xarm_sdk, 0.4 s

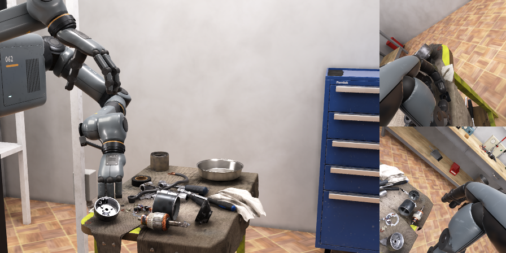R 525 -302 336, 0 0 -100, 100 0 0, 96, tips 17 -13 122, 29 106 124, 6 107 125, -18 107 121. L 492 -179 0, 0 0 -100, -38 93 0, 4, tips 17 -30 108, 25 -57 110, 6 -44 75, -13 -40 66. Camera 1057 -1319 477, -27 94 -21, 96 28 0
right.set_servo_cartesian([525.0, -302.4, 336.3, -180.0, 0.0, 90.1])
right.set_gripper_position(850)
right.move_thumb(16.8, -12.7, 121.9)
right.move_index(29.1, 105.9, 123.5)
right.move_middle(5.6, 107.0, 124.6)
right.move_ring(-18.0, 106.8, 121.1)
left.set_servo_cartesian([492.1, -179.1, -0.4, -179.9, -0.2, -157.8])
left.set_gripper_position(35)
left.move_thumb(17.2, -29.9, 107.9)
left.move_index(24.8, -57.1, 109.5)
left.move_middle(5.6, -43.6, 75.0)
left.move_ring(-13.1, -40.2, 66.4)

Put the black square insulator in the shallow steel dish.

right.set_servo_cartesian([525.1, -302.3, 336.3, -180.0, 0.0, 90.1])
left.set_servo_cartesian([492.7, -178.3, -2.1, -180.0, -0.2, -157.8])
left.set_gripper_position(0)
left.move_thumb(17.4, -34.0, 106.2)
left.move_index(24.9, -53.1, 107.0)
left.move_middle(5.6, -43.7, 70.3)
left.move_ring(-13.1, -40.2, 62.3)
